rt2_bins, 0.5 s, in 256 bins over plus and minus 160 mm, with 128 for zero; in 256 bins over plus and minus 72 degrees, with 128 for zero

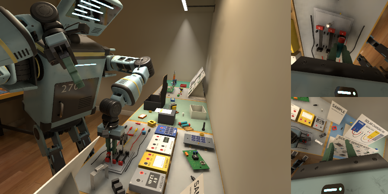R 465 -250 405, 62 1 -79, 63 -61 49, 36. L 393 -54 48, -1 2 -100, -96 -29 0, 17. Base. Camera 870 -529 505, -52 81 -29, 83 55 5

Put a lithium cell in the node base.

0 128 128 128 128 128 128 172 128 128 108 128 128 128 255 128 128 128
